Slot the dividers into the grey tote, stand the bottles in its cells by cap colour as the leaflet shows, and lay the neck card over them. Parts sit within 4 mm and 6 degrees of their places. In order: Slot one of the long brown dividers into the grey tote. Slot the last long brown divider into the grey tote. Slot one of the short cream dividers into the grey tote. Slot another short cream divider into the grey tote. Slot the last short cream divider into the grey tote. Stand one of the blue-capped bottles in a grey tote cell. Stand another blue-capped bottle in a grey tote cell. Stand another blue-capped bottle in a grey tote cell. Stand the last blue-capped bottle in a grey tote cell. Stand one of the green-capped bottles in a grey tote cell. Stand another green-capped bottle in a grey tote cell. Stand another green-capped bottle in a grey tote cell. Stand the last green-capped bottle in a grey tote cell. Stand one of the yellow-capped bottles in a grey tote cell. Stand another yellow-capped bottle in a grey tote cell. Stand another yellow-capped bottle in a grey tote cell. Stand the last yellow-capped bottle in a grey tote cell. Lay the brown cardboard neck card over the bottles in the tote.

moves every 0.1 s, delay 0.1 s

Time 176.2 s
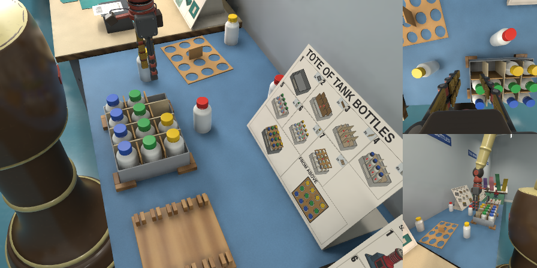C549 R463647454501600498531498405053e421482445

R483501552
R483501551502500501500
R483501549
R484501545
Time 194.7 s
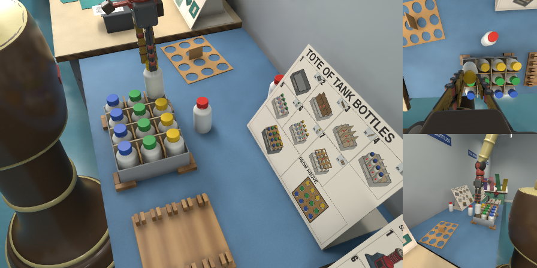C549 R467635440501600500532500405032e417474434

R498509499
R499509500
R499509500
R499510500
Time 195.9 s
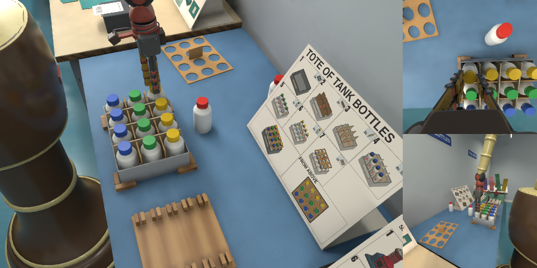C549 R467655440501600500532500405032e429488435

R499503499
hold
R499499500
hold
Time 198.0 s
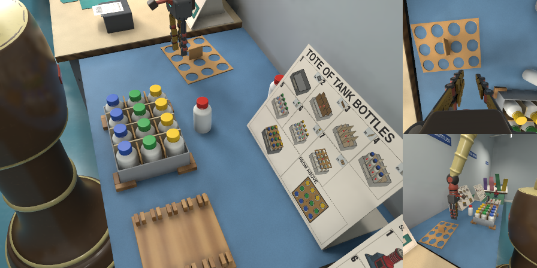C549 R487659496500600499542499409032e436502468

R517510549
R515510545501498500503
R511507534
R508504522501499499500
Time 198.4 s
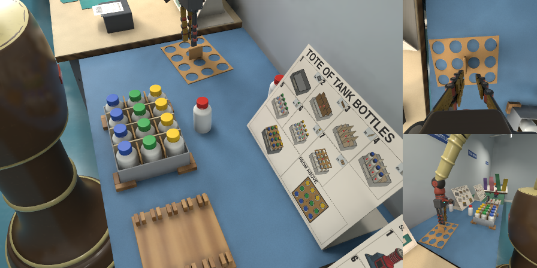C549 R494664515499600499544499410032e439513478

R504500510
R501499502501500499503
R500498499501500500497
hold
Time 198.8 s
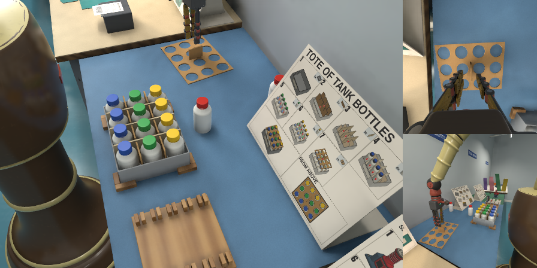C549 R495664518500600499545499411035e439514480

hold
R499499499
R499498499501500500506
R499498499501500500514
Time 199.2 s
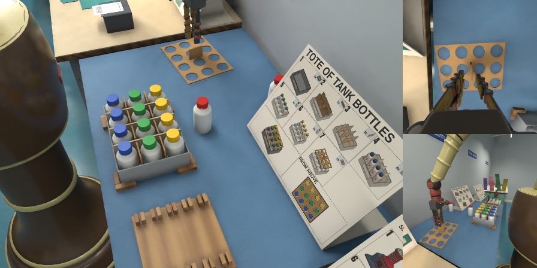C549 R496665518500600500545500411030e439514480

hold
hold
hold
hold
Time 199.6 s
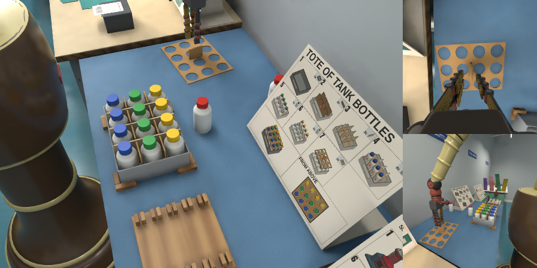C549 R496664518500600500545500411040e439514480

R499498498500500500491
hold
hold
hold
hold
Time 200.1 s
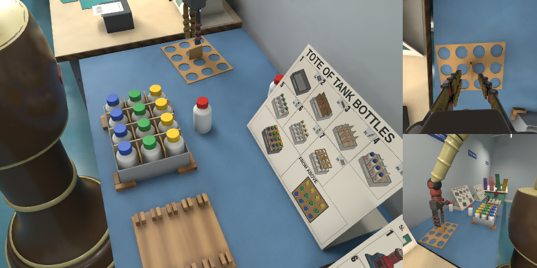C549 R496664518500600500545500411045e439514480

hold
hold
R501505498
R502513497500500499500
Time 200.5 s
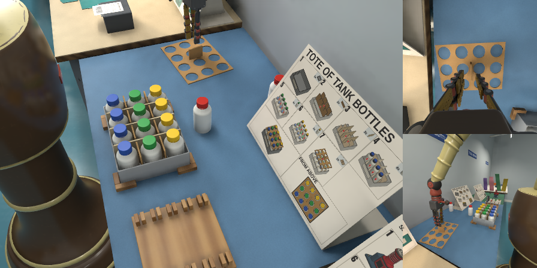C549 R496664518500600500545500411031e439514480

R501518497
R501517498500500499470
R500515498
R499513498
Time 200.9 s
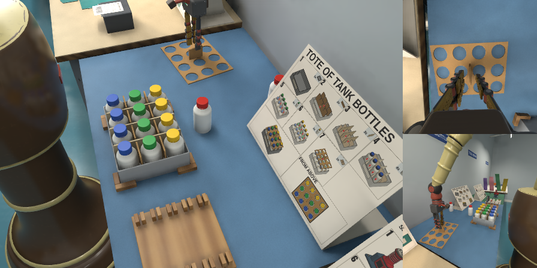C549 R497672517500600500545500411031e441520481

R499507499
hold
hold
hold
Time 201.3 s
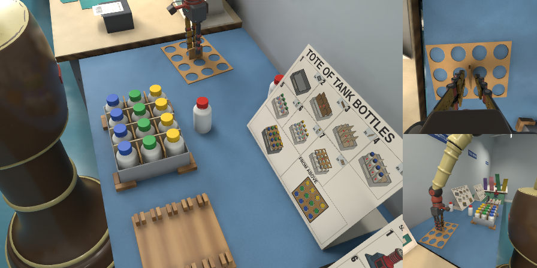C549 R497676517501600500545499411024e442523481

hold
hold
hold
R499488498
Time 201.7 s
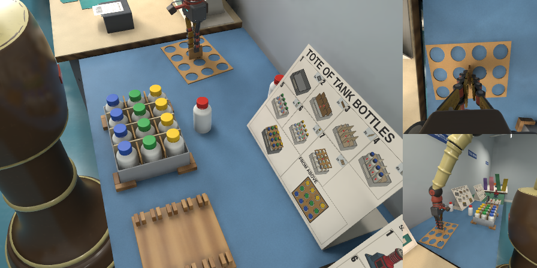C549 R496676517501600500545499411006e442523481

R499476498
R499461496
R496454491500501501500
R494451483
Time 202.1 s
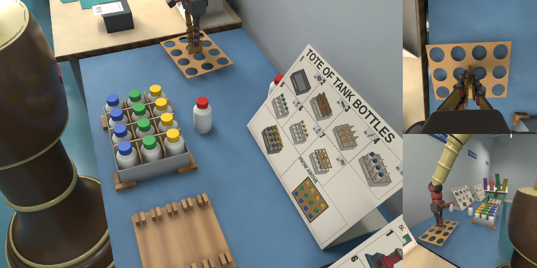C549 R496667516501600500545500411006e440516479

R491454474499502501500
R489461465
R487469458499502501500
R484479453500502501500
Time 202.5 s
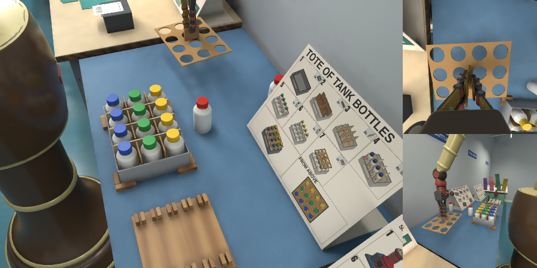C549 R492647504501600500543500410006e433495468

R483485451500502501500
R482490449499502501500
R482493449499502500500
R483496448499502500500
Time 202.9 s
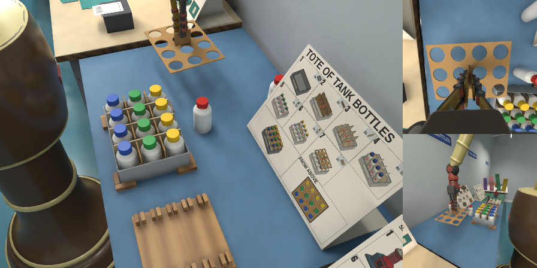C549 R485642484501600501540500408006e428486457

R483497448499502501500
R482496448499502501500
R482496449499502500500
R482496449499502500500
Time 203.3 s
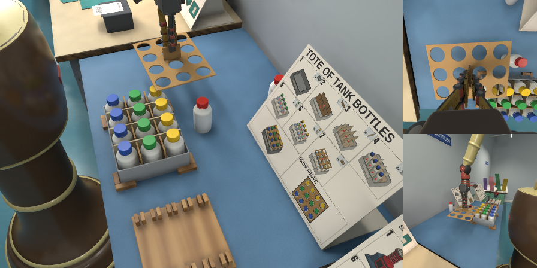C549 R477641463500600501537500407006e425481445

R482497448499502500500
R483497448499502500500
R483497448499502501500
R483498449499502501500
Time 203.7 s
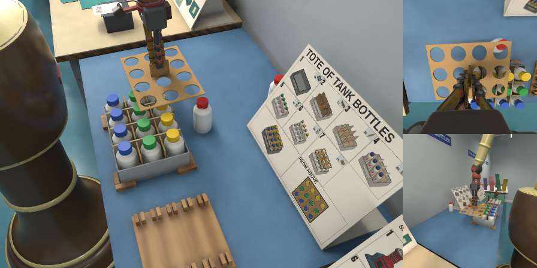C549 R469640441501600501535500406006e421477433

R482499449499502500500
R483500451499502500500
R485501456
R489504467499501500500
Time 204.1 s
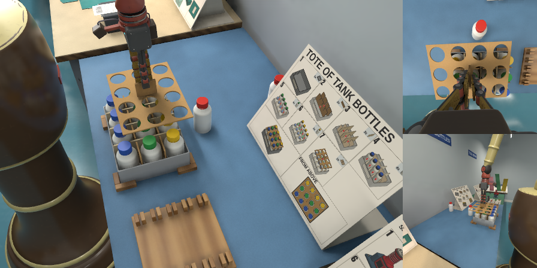C549 R462640421501600501532501405006e418476421

R492506479
R496504490
hold
R499499500
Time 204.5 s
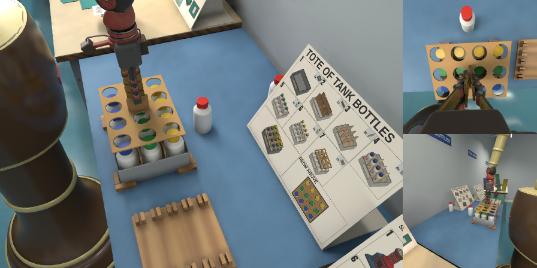C549 R459642413501600501532501405006e419477418

hold
hold
hold
R499499501
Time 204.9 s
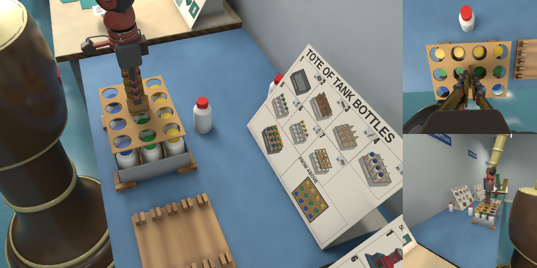C549 R459642413501600500532500405006e419477418

R500502501
R500504501499501500500
R500504501
R499504501
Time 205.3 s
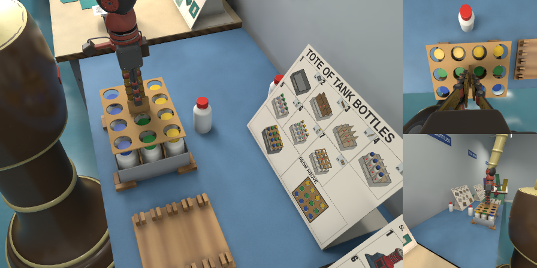C549 R459644413500600500531500405006e420478418

R499504500
R499504500
R499504500
R498504500
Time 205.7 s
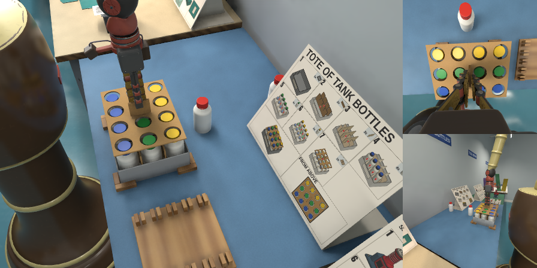C549 R459646413500600500531499405006e422480418

R498504500
R498504500
R499504500
R499504500
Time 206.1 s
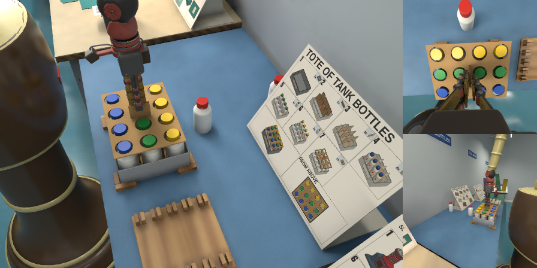C549 R459649413500600500531500405006e423482418

R500504500
R500504500500500499500
R499504500
R498503501500500500518
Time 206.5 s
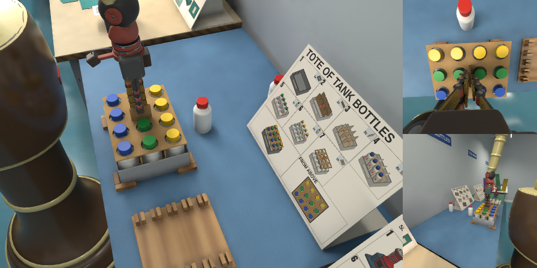C549 R460651413501600500531499405006e425483418

R498501501
R499500500
hold
hold
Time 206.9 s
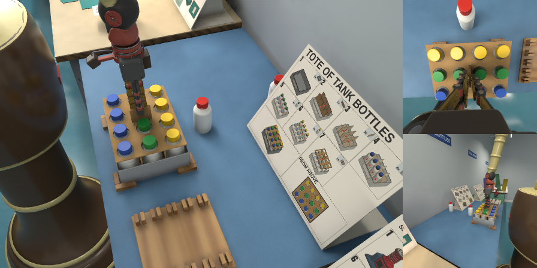C549 R459652413501600500531499405013e426484418

hold
hold
hold
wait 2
R499488500
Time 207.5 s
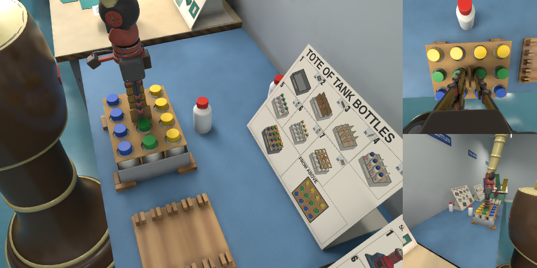C549 R459652413500600500531499405024e426484418

R499476500500500500511
R499463500
R499455501500500500528
R499452501
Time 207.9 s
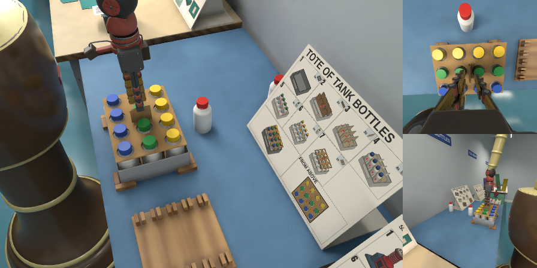C549 R459641413501600500531499405025e416474419

R499454500500500500533
R500463500
R500474500
R500487500
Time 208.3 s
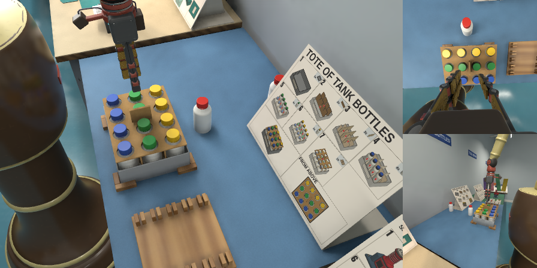C549 R459624413502600499531499405056e405465421

R500495500
hold
hold
hold
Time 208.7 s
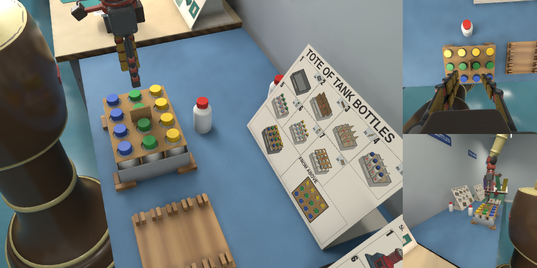C549 R459622413501600500531499405061e404464421

hold
hold
hold
hold
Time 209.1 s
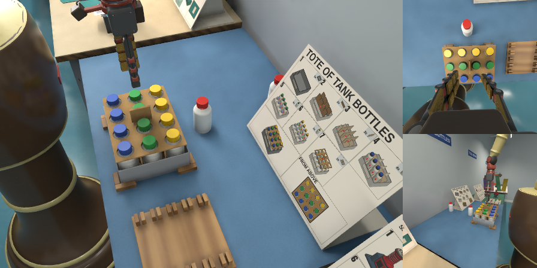C549 R459622413501600500531499405061e404464421

hold
hold
hold
hold
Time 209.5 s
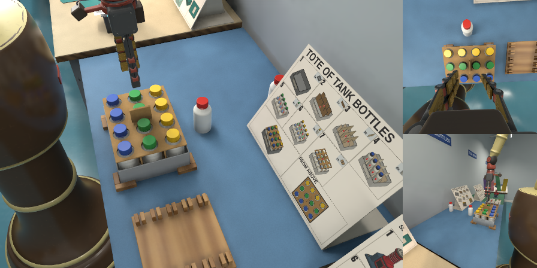C549 R459622413501600500531499405061e404464421

done
